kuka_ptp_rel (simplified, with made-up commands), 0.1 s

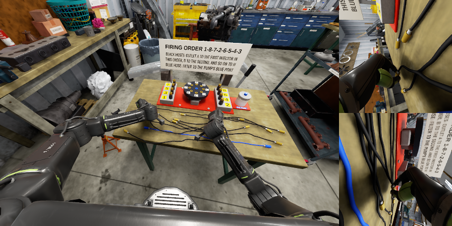R joints 15 22 -30 110 -26 -81 -1, 510 -271 28, 23 -73 -65, 96 27 4, 1, tips 14 35 124, 16 57 126, 6 45 63, -10 42 57, -22 42 51. L joints 59 29 -82 89 4 -92 39, 572 234 25, 12 75 -65, -99 14 -2, 0, tips 14 -37 124, 17 -59 125, 7 -44 64, -10 -41 57, -22 -41 51. Torso joints 453. Base. Head 3 49. Camera 101 4 569, 65 4 -76, 6 -100 0

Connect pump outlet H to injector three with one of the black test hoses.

R: PTP_REL {A1 0.28, A2 -0.87, A3 0.91, A4 0.26, A5 -0.88, A6 -1.01, A7 1.30}
R: GRIP(0.0)
R: SET_thumb({thumb_x -0.1, thumb_y -2.2, thumb_z 1.1})
R: SET_index({index_x -0.3, index_y 1.9, index_z 1.5})
L: PTP_REL {A1 0.12, A2 0.76, A3 1.32, A4 0.93, A5 1.23, A6 0.10, A7 0.38}
L: GRIP(0.6)
L: SET_thumb({thumb_x -0.6, thumb_y 4.0, thumb_z 1.5})
L: SET_index({index_x -0.9, index_y -4.0, index_z 2.0})
L: SET_middle({middle_x 0.0, middle_y -0.2, middle_z -1.0})
